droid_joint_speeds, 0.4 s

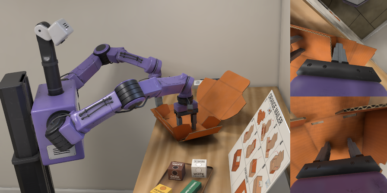R joints 120 12 52 70 -25 -89 -28, 583 -79 15, 0 0 -100, -99 -12 0, 55. L joints 120 37 68 99 -37 -87 89, 502 93 51, 4 -21 -98, -13 97 -21, 0. Torso joints 567. Base. Camera 204 -1480 742, 14 92 -36, 98 -18 -10

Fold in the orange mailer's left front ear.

[0.00, 0.00, 0.00, 0.00, 0.00, 0.00, 0.00, 0.41, -0.08, -0.45, -0.03, -0.33, 0.22, -0.14, 0.09, 1.00, 0.001, 0.000, 0.000, 0.000]
